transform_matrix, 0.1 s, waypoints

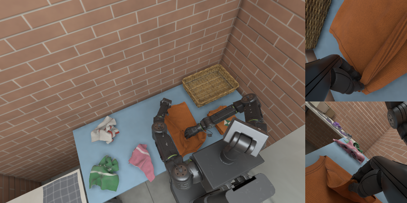R 330 -10 56, 4 41 -91, 10 91 41, 0, tips 13 32 105, 18 43 106, 3 41 107, -10 38 103, -23 40 92. L 642 34 29, 33 47 -82, -16 88 44, 0, tips 13 -31 106, 19 -44 106, 5 -43 107, -11 -38 102, -24 -40 92. Base. Camera -13 329 1328, 50 -16 -85, -41 -91 -7
right matrix: -0.994 0.098 0.037 0.330 0.105 0.907 0.408 -0.010 0.007 0.409 -0.912 0.056; gripper: 0.000; thumb: 0.013 0.032 0.105; index: 0.018 0.043 0.106; middle: 0.003 0.041 0.107; ring: -0.010 0.038 0.103; little: -0.023 0.040 0.092
left matrix: -0.932 -0.159 0.327 0.642 0.015 0.882 0.472 0.034 -0.363 0.444 -0.819 0.029; gripper: 0.000; thumb: 0.013 -0.031 0.106; index: 0.019 -0.044 0.106; middle: 0.005 -0.043 0.107; ring: -0.011 -0.038 0.102; little: -0.024 -0.040 0.092
base: 0.000 0.000 0.000

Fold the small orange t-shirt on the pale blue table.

right matrix: -0.994 0.097 0.040 0.326 0.105 0.904 0.415 -0.002 0.005 0.417 -0.909 0.046; thumb: 0.018 0.070 0.080; index: 0.016 0.020 0.093; middle: 0.005 0.026 0.098
left matrix: -0.931 -0.163 0.328 0.643 0.008 0.887 0.462 0.037 -0.366 0.433 -0.824 0.027; thumb: 0.014 -0.056 0.095; index: 0.016 -0.030 0.100; middle: 0.004 -0.034 0.102; little: -0.023 -0.041 0.092
base: 0.001 0.000 0.000
